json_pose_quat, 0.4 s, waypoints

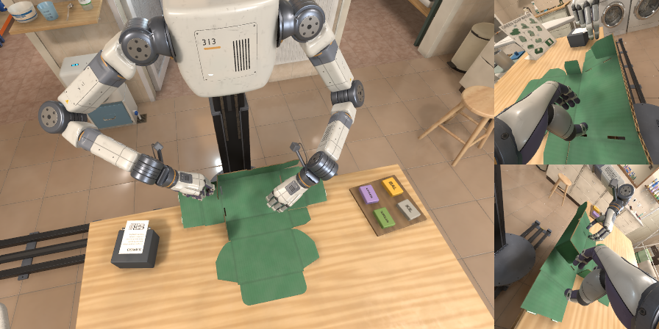R 319 -173 932, 0 0 -100, 4 100 0, 53, tips 15 14 124, 24 82 126, 7 82 125, -10 40 66, -22 39 59. L 357 99 873, -28 -16 -95, -45 89 -1, 43, tips 15 -18 124, 21 -76 125, 4 -76 125, -12 -77 122, -27 -79 109. Base. Camera 804 -64 1762, -56 8 -82, 19 98 -4
{"right": {"position": [0.319, -0.173, 0.932], "rotation": [0.002, 0.020, 1.000, -0.001], "gripper": 0.053, "thumb": [0.015, 0.014, 0.124], "index": [0.024, 0.082, 0.126], "middle": [0.007, 0.082, 0.125], "ring": [-0.010, 0.040, 0.066], "little": [-0.022, 0.039, 0.059]}, "left": {"position": [0.357, 0.099, 0.873], "rotation": [0.157, 0.229, -0.960, 0.045], "gripper": 0.043, "thumb": [0.015, -0.018, 0.124], "index": [0.021, -0.076, 0.125], "middle": [0.004, -0.076, 0.125], "ring": [-0.012, -0.077, 0.122], "little": [-0.027, -0.079, 0.109]}, "base": [0.000, 0.000, 0.000]}

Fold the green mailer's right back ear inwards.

{"right": {"position": [0.316, -0.152, 0.931], "rotation": [0.002, 0.015, 1.000, -0.001], "gripper": 0.059, "thumb": [0.015, 0.010, 0.125], "index": [0.024, 0.084, 0.126], "middle": [0.006, 0.084, 0.125], "ring": [-0.010, 0.040, 0.067], "little": [-0.021, 0.039, 0.060]}, "left": {"position": [0.365, 0.111, 0.877], "rotation": [0.185, 0.270, -0.943, 0.054], "gripper": 0.044, "thumb": [0.015, -0.017, 0.124], "little": [-0.028, -0.079, 0.109]}}
